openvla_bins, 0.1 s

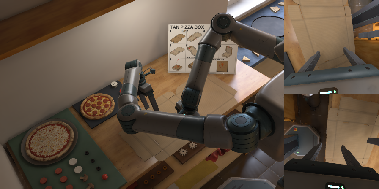R 209 169 1462, 1 62 79, -57 -65 51, 84. L 53 81 1578, 37 82 44, 48 24 -84, 102. Base. Camera 1279, -9 -70 -71

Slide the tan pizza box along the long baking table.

128 128 128 128 128 128 168 131 135 133 140 123 129 226 128 128 128
